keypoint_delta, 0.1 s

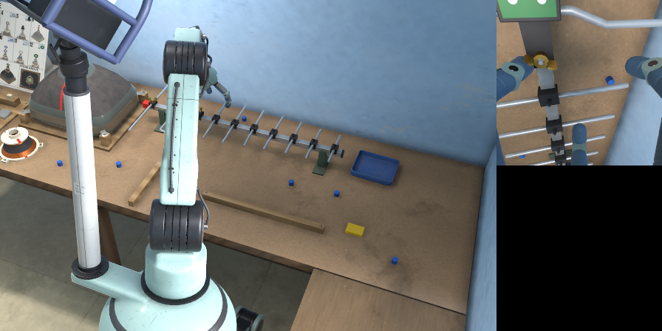R -117 1076 1475, 19 97 14, 76 -24 61, 99, tips 0 -57 147, 50 29 147, -50 29 147. Base. Camera 1915, 0 68 74, 100 0 0

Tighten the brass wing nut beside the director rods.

R498500504496499513508501480t500504500i500501500m499500500 B500500500
